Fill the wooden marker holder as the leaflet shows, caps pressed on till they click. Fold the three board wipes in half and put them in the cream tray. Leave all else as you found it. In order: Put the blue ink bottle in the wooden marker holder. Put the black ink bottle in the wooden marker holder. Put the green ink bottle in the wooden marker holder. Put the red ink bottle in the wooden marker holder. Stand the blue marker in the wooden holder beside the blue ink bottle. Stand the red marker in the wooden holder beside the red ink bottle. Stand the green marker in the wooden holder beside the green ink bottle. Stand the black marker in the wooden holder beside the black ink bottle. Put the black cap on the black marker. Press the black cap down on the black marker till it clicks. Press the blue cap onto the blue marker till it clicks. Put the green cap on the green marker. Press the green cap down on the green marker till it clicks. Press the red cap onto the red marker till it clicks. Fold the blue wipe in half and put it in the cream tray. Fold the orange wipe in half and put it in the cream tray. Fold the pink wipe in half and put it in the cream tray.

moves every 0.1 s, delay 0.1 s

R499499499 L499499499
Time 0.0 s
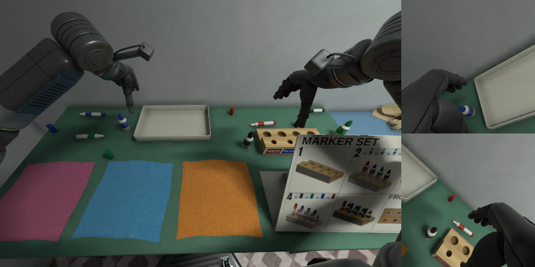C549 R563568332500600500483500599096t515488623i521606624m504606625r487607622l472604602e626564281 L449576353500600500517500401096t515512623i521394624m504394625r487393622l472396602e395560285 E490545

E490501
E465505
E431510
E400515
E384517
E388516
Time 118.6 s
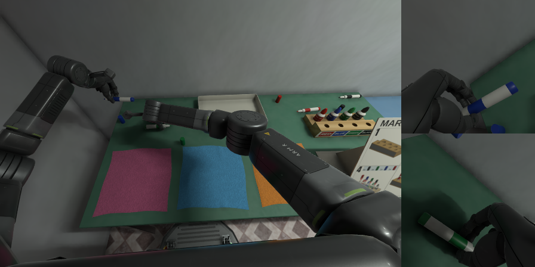C554 R457643368499600501491499600016t515527625i524558626m506559625r490540566l478540559e531581310 L408614381500600500506500400013t514468625i524440626m506439625r490457556l478458551e390582283 E496552

Rt502519495i498495497m499491497r500500497
R501500499i499493498l501500497 L501498499
Rr500500497
Rt501517495i499493498r500500497l500500498
R501499499l500500498
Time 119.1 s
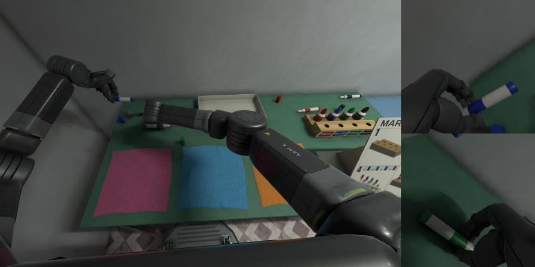C554 R457643368500600501491499600013t515529625i524559625m506558625r490540561l479540556e532581310 L407614381500600500506500400013t514468625i524440626m506439625r490457556l478458551e390582282 E496552

Rr500500497l500500498
R501500499
Rr500501497l500501498
hold
hold
Rr500501498l500501498
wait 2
R501498499t500517495r499502499
hold
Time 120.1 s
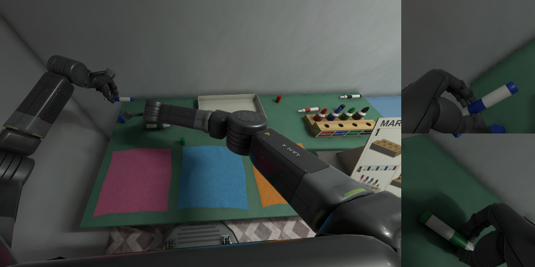C554 R457643368500600501491499600013t515530625i524559625m506558625r490542556l478541551e532581310 L407614381500600500506500400013t514468625i524440626m506439625r490457556l478458551e390582282 E496552

R501496499
R501493499
R501490499
R501490499
R501491499
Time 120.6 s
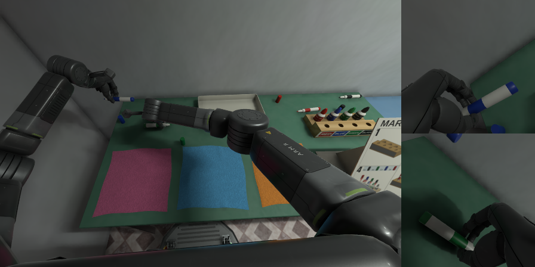C554 R457641368500600501491499600013t514529625i524558625m506558625r490543556l478542551e532580311 L408614381500600500506500400013t514468625i524440626m506439625r490457556l478458551e390582282 E496552

R501492499
R501494499
R501496499
R501497499
Rm500491496
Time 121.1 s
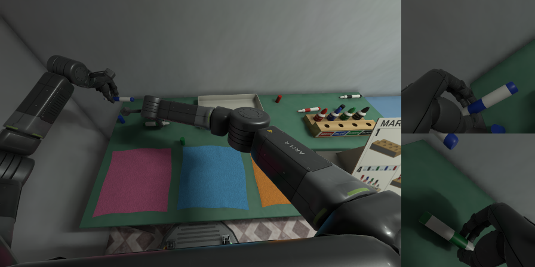C554 R457639368500600501491499600013t514529625i524558625m506558625r490543556l478542551e533579311 L408614381500600500506500400013t514468625i524440626m506439625r490457556l478458551e390582282 E496552

hold
hold
R501496499 L501496499
R501490499e497505492 L501489499e505497501
R501481499501500500500e495504486 L501480499e509492501
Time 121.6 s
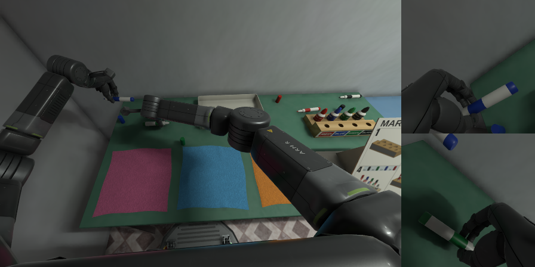C554 R457638368500600501491499600013t514529625i524558625m506558625r490543556l478542551e533580311 L407613381499600500506500400013t514468625i524440626m506439625r490457556l478458551e391582283 E496552

R501474499e492500483 L502473499e510485501
R502471499e492494485 L501471498e509482501
R501473499e492491486 L501473499e508482502
R501477499e492488488 L501476499e507482501
R501478499e492487489 L502479499e507482500
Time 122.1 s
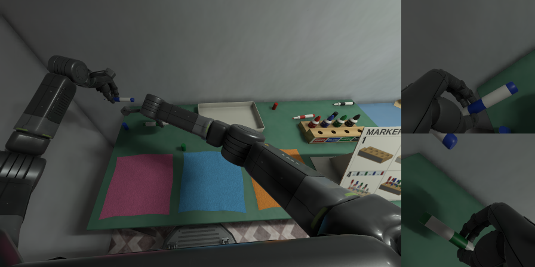C552 R457637371500600502491498600013t514529625i524558625m506558625r490543556l478542551e530589307 L407612384500600500506500400013t514468625i524440626m506439625r490457556l478458551e395586286 E496552

R501477499e491486489 L501478499e507482501
R501478499e490487488 L500477499e507482501
R501482498e489488486 L501481499e507484501
R501490498500500500500e489494487 Le507492500
Re492499491 L501496499
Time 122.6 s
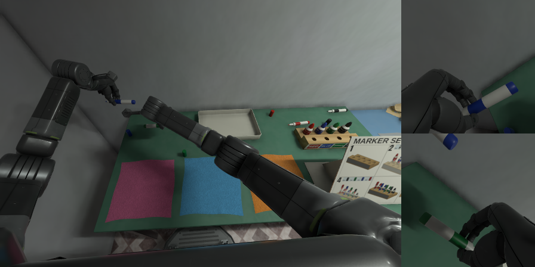C552 R457639372500600501491499600013t514529625i524558625m506558625r490543556l478542551e526595302 L407615385500600500506500400013t514468625i524440626m506439625r490457556l478458551e398589287 E496552

hold
hold
Rt501516496
hold
R503497499
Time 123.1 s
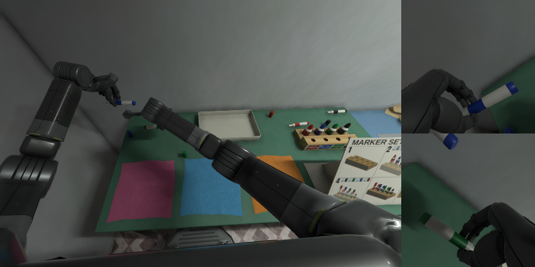C552 R457640372500600501491499600013t514529625i524558625m506558625r490543556l478542551e525596300 L407615385500600500506500400013t514468625i524440626m506439625r490457556l478458551e398590287 E496552

R505494500
R509489500e510497508
R515482500e520494514
R521475500e528490519 L502498499
R526469500e532485521
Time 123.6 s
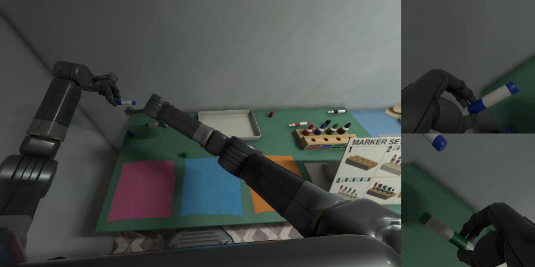C552 R462634372500600502491498600013t514529625i524558625m506558625r490543556l478542551e533594305 L407615385500600500506500400013t514468625i524440626m506439625r490457556l478458551e398590287 E496552

R529468500m499490495e535482521
R531471500e537480520
R535475500499499500500e539482517
R538481499499497500500e540489511
R541486498499496500500
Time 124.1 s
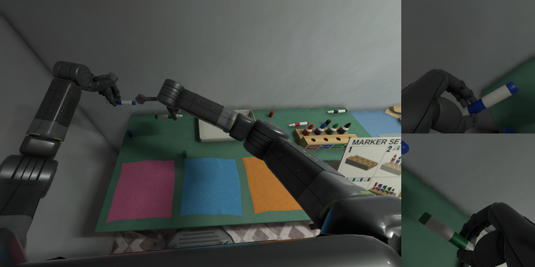C552 R475622372500600502491498600013t514529625i524558625m506557625r490543556l478542551e547588312 L407615385500600500506500400013t514468625i524440626m506439625r490457556l478458551e398590287 E496552

R543489498499496500500
R543490498499497500500
R544490498500496500500
R543491498500496500500
R543491498500496500500
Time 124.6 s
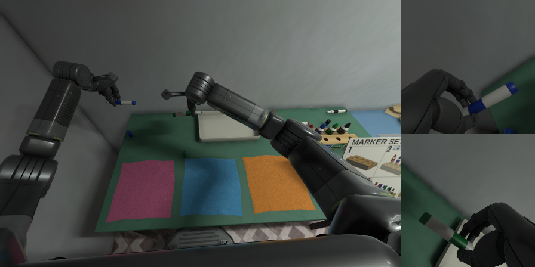C552 R497617371500600501483499599013t514529625i524558625m506557625r490543556l478542551e571588312 L407615385500600500506500400013t514468625i524440626m506439625r490457556l478458551e398590287 E496552

R543491498500496500500
R544490498499496500500
R544491498499496500500 Lt503484495i499510496
R544491498500496500500
R543491498500496500500
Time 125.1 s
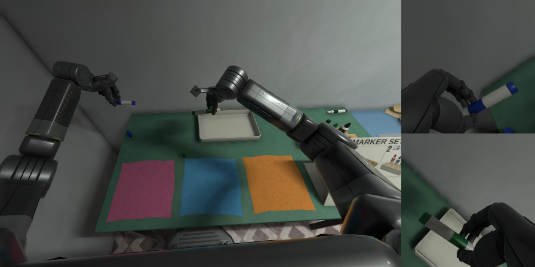C552 R516613371500600501477499597013t514529625i524558625m506557625r490543556l478542551e585587308 L407615385500600500506500400013t515468625i524441626m506439625r490457556l478458551e397590287 E496552

R543490498500497500500
R543490498499497500500
R543491498499496500500
R543491498500496500500
R543491498500496500500
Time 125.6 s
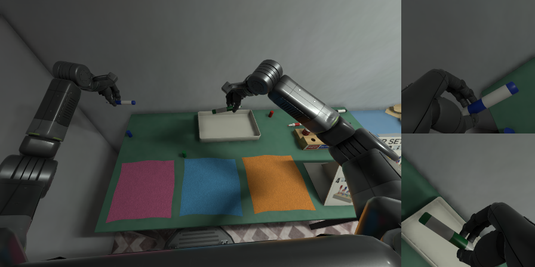C552 R539609370500600501471499596013t514529625i524558625m506557625r490543556l478542551e604583298 L407615385500600500506500400013t515468625i525441626m506439625r490457556l478458551e397590287 E496552

R543491498500496500500
R543490498499496500500
R543491498499497500500
R542491498500497500500
R541491498500496500500
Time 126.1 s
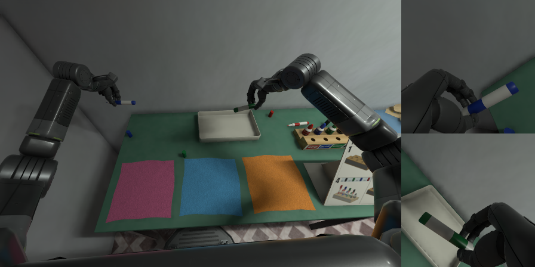C552 R559605370500600500465500594013t514529625i524558625m506557625r490543556l478542551e616578289 L407615385499600500506500400013t515468625i525441626m506439625r490457556l478458551e397590287 E496552

R537491498
R531492498500497500500
R521496498
R513497499
R505498499
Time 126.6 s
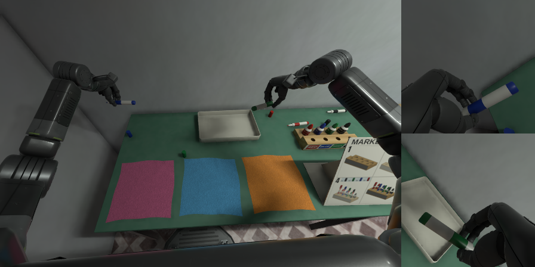C552 R573602369499600500461500592013t514529625i524558625m506557625r490543556l478542551e622575283 L407614385499600500506500400013t515468625i525441626m506439625r490457556l478458551e397590287 E496552

hold
hold
hold
Lt504484495
hold
R499499499
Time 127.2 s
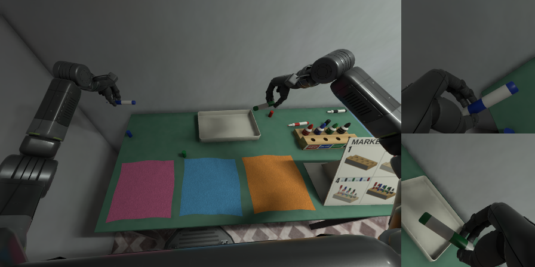C552 R573602369500600500461500592013t514529625i524558625m506557625r490543556l478542551e622575283 L407614385499600500506500400013t515468625i525441626m506439625r490457556l478458551e397590287 E496552

hold
R499499499
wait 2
Re502494500
R499499499e505486499
Re507479499
